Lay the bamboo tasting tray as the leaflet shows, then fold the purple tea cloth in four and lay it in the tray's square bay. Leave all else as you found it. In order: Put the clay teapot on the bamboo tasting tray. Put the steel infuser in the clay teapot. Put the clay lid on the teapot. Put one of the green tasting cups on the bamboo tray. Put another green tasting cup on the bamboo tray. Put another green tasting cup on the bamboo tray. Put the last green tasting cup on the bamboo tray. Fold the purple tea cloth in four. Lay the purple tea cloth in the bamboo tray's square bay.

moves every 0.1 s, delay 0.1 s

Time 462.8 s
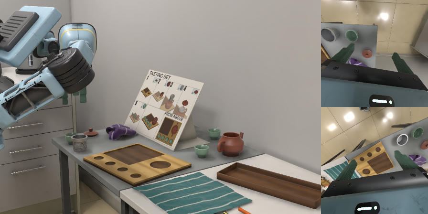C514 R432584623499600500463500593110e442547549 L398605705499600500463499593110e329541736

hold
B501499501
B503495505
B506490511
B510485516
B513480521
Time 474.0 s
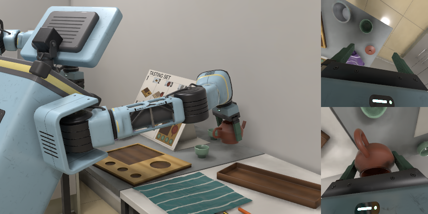C514 R565625649524597511458500591095e524576571 L410605697499600500429499570110e335541698

R476491486501528500500
R472497484501532500500e501489489
R470499483500535501500
R468501483500536501500
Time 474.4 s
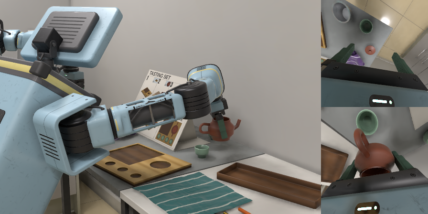C514 R555622643526596501498499600095e525572567 L410605697499600500429499570110e335541698

R469501483500536500500
R470501482500536500500
R470501483501536501500
R470502484501536501500
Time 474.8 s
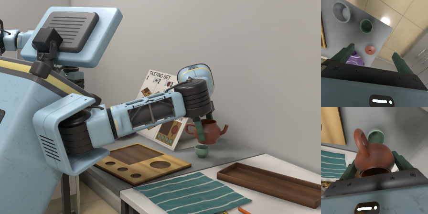C514 R541622635523596487549500587095e525570565 L410605697499600500429499570110e334541698

R470503485500536500500
R471504485500536500500e500497498
R471503485500536500500
R472503485501536501500
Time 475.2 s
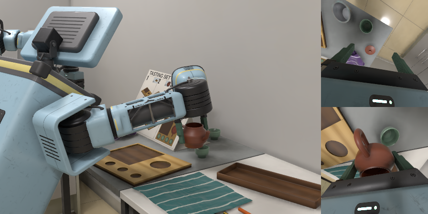C514 R529624628514596478587499550095e525569564 L410605697499600500429499570110e334541698

R473504486501536501500
R474503486500536500500
R474503487500536500500
R475502487500536500500e502498487
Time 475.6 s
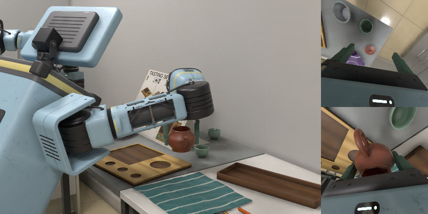C514 R517625622501597474600499499095e526570560 L410605697499600500429499570110e335541698

R476502488500536500500e502498486
R477502489501536500500e502498484
R477503489501535501500
R479503490500533501500
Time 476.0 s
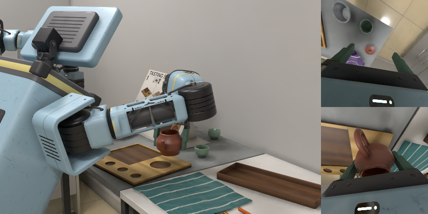C514 R507627617487597478586499449095e527570554 L410605697499600500429499570110e334541698

R482504491500529500500
R488507494500519500500
R494509497500510500500
R498507499
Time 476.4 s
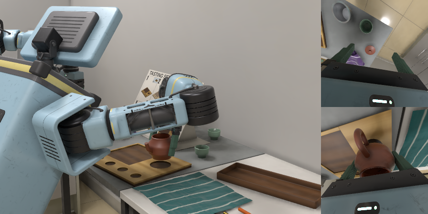C514 R500629614480597484563500422095e528571548 L410605697499600500429499570110e334541698

hold
hold
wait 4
R499504501
R499510501
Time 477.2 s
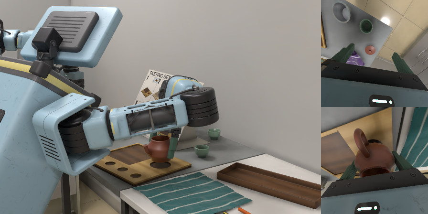C514 R500630613480597484561499421095e528572547 L410605697499600500429499570110e335541698

R499513501
R500511501
R500508500
R500507500500500500515
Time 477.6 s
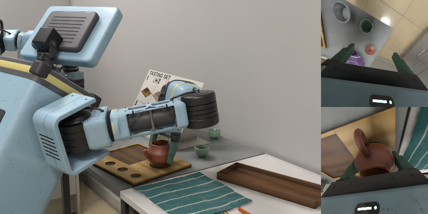C514 R500635614480597484561499421095e528574548 L410605697499600500429499570110e335541698

R500504500
hold
hold
hold
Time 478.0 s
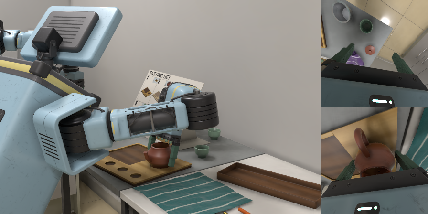C514 R500637614480597484561499421110e528575548 L410605697499600500429499570110e335541698

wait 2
L499500501
L497499503
L494498504500500499500
L492498506e488502497
Re499496499 L489498507500500498500e486501495
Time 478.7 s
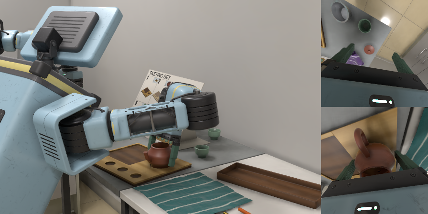C514 R500637614480597484561499421110e528575548 L408604698500600500429500570110e333542698

L488497508500501498500e484503495
L486497509500501498500e482505496
L484498510499501498500e480506495
L482499509499501497500e477509495
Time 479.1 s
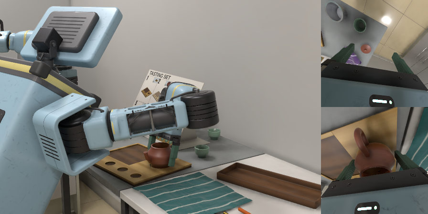C514 R500637614480597484561499421110e528574549 L403603702503600500430503571110e326543696

L481500509499502496500e476513495
L481500508498503496500e475514494
L481502507498504495500e476517494
L483504505498505495500e476520495
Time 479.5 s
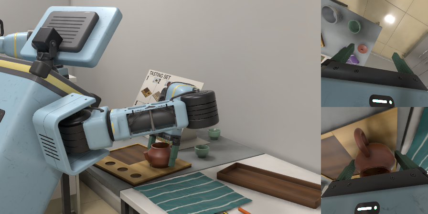C514 R500637614480597484561499421110e528574549 L395603705509600496433509573110e316549694

L484506504497506494500e478523496
L487507502497507493500e479526497
L490509500497509493500e482529499
L493511497496510493500e485530500
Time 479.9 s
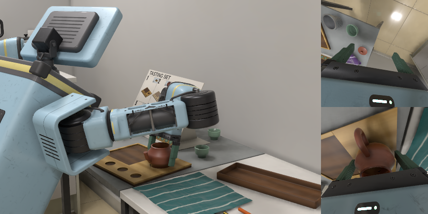C514 R500637614480597484561499421110e528574549 L389606706519598491442519579110e306559692

L496512495496512492500e488532501
L501512493497514491500e492533503
L505512490497515491500e497533505
L509512488498517491500e501534507
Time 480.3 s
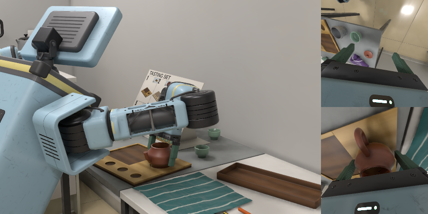C514 R500637614480597484561499421110e528574549 L389611704528594481461529587110e301573692

L513510486498519490500e507534510
L517509484499520490500e510533512
L520508482500521490500e515530513
L522506480501522490500e521526514
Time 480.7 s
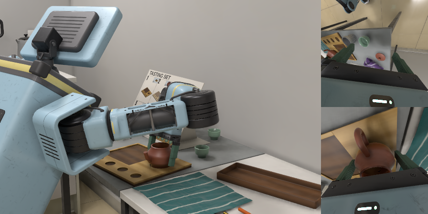C514 R500637614480597484561499421110e528574549 L395615697535589470492535593110e303587696

L523504479501523491500e523523515
L524502478502524491500e528518516
L524501477504524492500e529515516
L523500476505524492500e531510515
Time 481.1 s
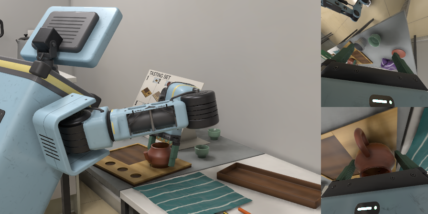C514 R500637614480597484561499421110e528574549 L405617688534585460530531590110e313597703

L521499476505524493500e531506514
L519498476506524494500e532502514
L518497477506523494500e532498512
L516497478507523495500e532495511
